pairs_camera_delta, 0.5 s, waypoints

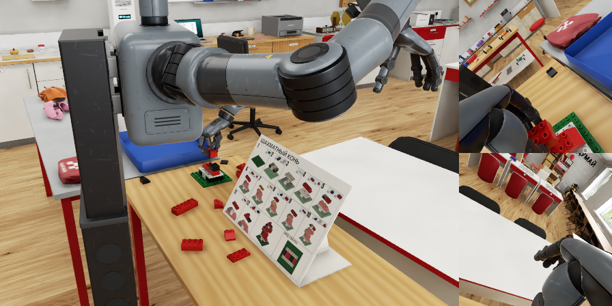R 381 -151 904, 0 91 41, 95 -12 27, 96, tips 17 -13 122, 29 106 123, 6 107 125, -18 107 121. L -75 -11 1602, 0 92 39, 87 -19 46, 26, tips 16 -24 123, 25 -65 125, 6 -66 124, -13 -42 57. Base. Camera 760, 0 -91 -40

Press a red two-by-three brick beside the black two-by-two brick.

R: position x=+0 y=+0 z=+0 | L: position x=-3 y=+13 z=+13 rotation rx=+0.3 ry=+0.9 rz=+0.4 grip=-15 thumb thumb_x=+4 thumb_y=-31 thumb_z=-10 index index_x=-1 index_y=+17 index_z=-5 middle middle_x=+0 middle_y=+14 middle_z=-6 ring ring_x=+0 ring_y=+1 ring_z=+0 | base forward=+0 left=+0 turn_left=+0.0
